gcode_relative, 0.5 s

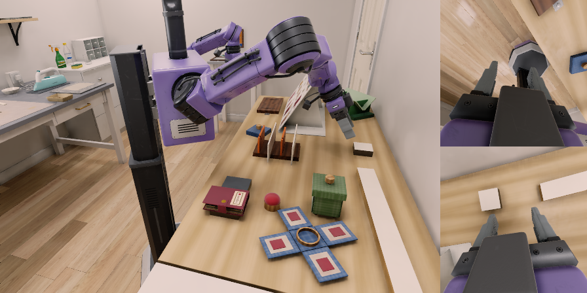R 562 -240 915, 43 -26 -86, -53 -85 -1, 67. L 321 328 976, 0 0 -100, 18 -98 0, 60. Base. Camera -1 -947 1303, 16 87 -47, 98 -21 -5

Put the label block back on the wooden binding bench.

T1 G91 G1 X-4.8 Y-1.4 Z2.1
